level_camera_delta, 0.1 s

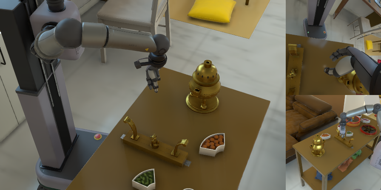R 31 871 960, 13 90 -41, -27 43 86, 31, tips 13 17 104, 20 61 105, 6 61 105, -8 34 55. Base. Camera 1071, -1 69 73, 100 1 0

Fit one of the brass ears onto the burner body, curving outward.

R469509483493478497501t499500500i500499500m500499500r500500500 B500500500
